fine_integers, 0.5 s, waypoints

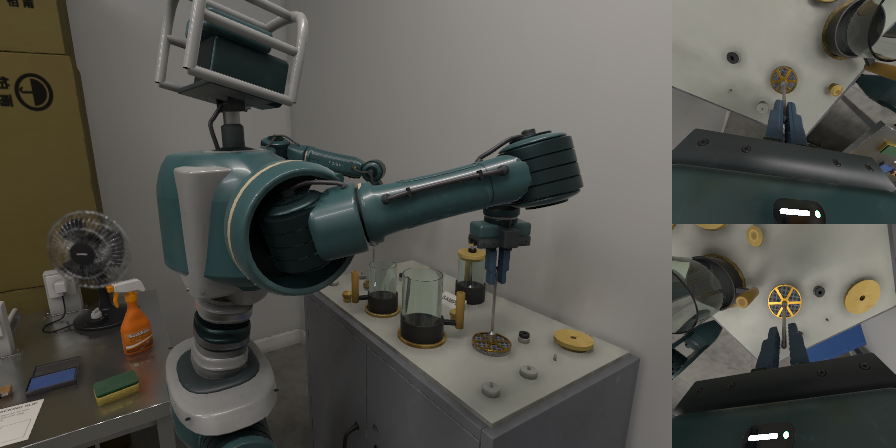R 518 -163 175, -1 0 -100, 94 -34 -1, 14. L 483 248 161, 0 0 -100, -96 -26 0, 5. Base. Camera -146 -695 487, 46 86 -23, 88 -48 -2
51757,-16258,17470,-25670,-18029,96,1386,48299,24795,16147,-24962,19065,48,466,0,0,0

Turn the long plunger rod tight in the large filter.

51724,-16291,17520,-12502,-28755,108,1386,48310,24798,16234,-24962,19063,44,26,-14,-3,0
